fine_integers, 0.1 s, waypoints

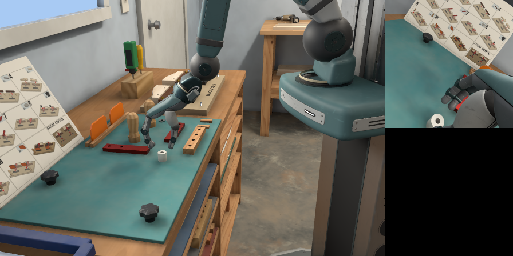R 487 -84 859, 8 15 -98, 88 -47 0, 38, tips 15 21 124, 24 74 125, 7 74 125. Base. Camera 612 814 1284, -21 -90 -39, -97 24 -3
48719,-8444,85877,-26062,-15662,-2242,3794,1479,2074,12410,2412,7361,12545,689,7375,12546,0,0,0

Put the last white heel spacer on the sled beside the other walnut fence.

48799,-8443,83054,-26085,-15619,-2248,3803,1491,2050,12412,2410,7367,12543,687,7381,12542,0,0,0
